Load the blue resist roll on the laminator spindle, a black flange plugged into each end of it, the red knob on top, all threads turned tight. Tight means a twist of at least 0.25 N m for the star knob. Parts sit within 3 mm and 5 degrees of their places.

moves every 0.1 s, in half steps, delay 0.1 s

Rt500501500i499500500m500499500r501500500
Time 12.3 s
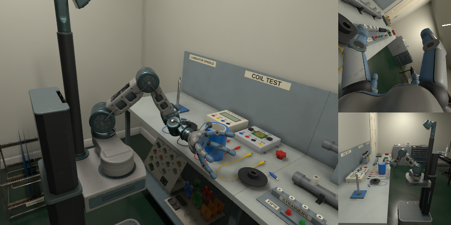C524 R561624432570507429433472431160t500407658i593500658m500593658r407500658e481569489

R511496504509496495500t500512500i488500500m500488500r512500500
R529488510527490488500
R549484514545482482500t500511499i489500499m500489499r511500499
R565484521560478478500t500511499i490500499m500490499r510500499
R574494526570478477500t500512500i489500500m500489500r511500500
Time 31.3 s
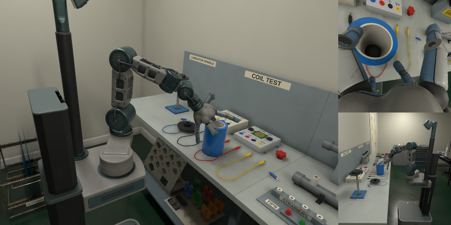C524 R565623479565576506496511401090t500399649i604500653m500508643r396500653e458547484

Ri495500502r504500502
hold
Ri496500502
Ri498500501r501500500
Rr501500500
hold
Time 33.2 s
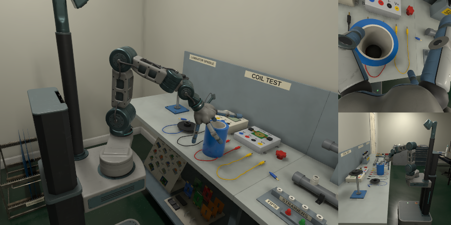C524 R566622478565576506496511401149t500403650i623500639m500571657r376500639e458547484

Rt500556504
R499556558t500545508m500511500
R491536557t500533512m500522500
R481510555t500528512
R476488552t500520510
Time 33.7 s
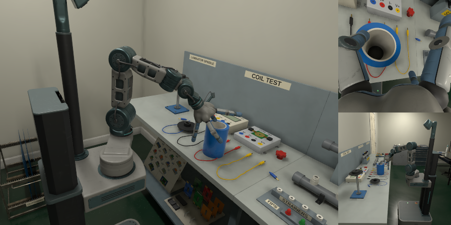C524 R565621480565576506497511401150t500413656i624500638m500582658r376500638e456547484

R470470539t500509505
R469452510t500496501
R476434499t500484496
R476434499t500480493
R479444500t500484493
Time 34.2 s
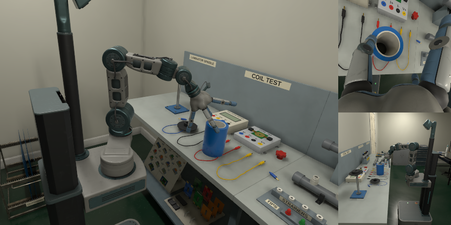C524 R558610486561579504504502400151t500424664i624500638m500594657r376500638e448547485

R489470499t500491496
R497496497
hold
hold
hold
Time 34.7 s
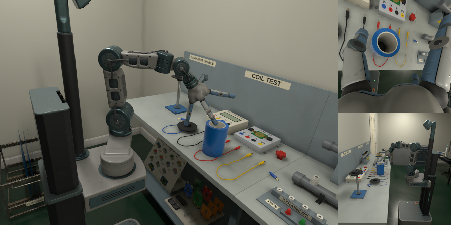C524 R556603486560580503504500400160t500407658i624500638m500594657r376500638e444548485

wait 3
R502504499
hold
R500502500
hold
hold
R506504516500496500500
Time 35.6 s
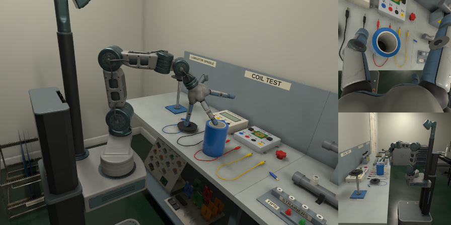C524 R556603486560580502504500400160t500407658i624500638m500594657r376500638e444548485

R512508539500492500500t500501500m500498500
R518520545500492500500t500512500m500488500
R519534531500494500500m500488500
R519544513t500511500m500489500
R519550504t500510500m500489500
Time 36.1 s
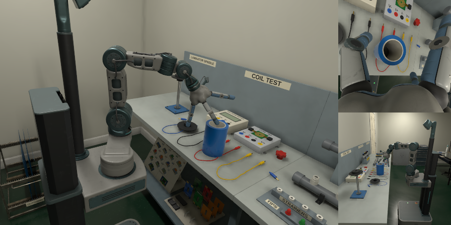C524 R559608494560580505510500400146t500418658i624500638m500583658r376500638e448547484

R518550503t500503500m500494501
R517552501t500515501i498500502m500475502r502500502
R518550500t500509499i500500499m500491499r500500499
R518550500t500509499m500493498
R518550503t500509499i501500499m500493498
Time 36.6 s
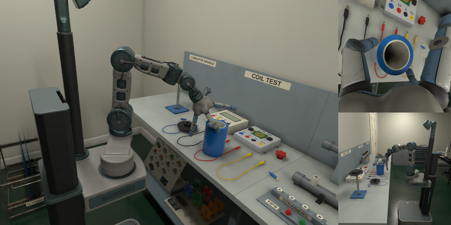C524 R564622494560580506510500400111t500434658i623500639m500564659r377500639e456547485

R517550501t500512500m500489500e533510498
R514538501t500502500m500499500e523512499
Rt500514499i498500502m500477498r502500502
R502506499t500528495i494500505m500456490r505500504
Rt500537491i493500506m500443481r507500506
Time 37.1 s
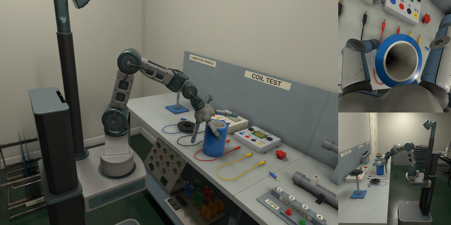C524 R567630495560580506510500400104t500439657i623500639m500562657r377500639e463549485

Ri493500506r507500506
Rt500537491i493500505m500442480r507500505
Ri493500505r507500505
Ri493500505r507500505
Ri493500505r507500505
